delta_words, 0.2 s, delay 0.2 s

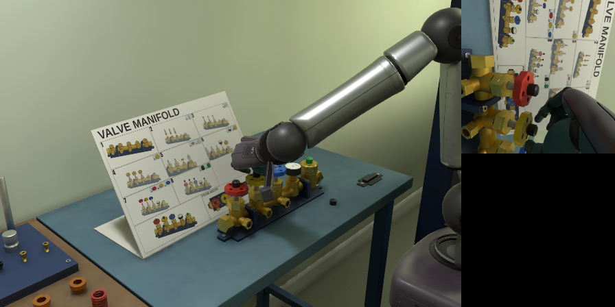R 55 494 1076, 29 64 71, -93 0 38, 16, tips 15 25 124, 15 70 126, 7 43 72, -10 40 65, -22 40 57. Base. Camera 632, 0 38 92, 100 1 0

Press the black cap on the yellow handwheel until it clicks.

R right 1 up 10 away 1 tipnear 12 tipleft 5 open 1t500500500i500500500m500501502r500500501l501500502 B500500500
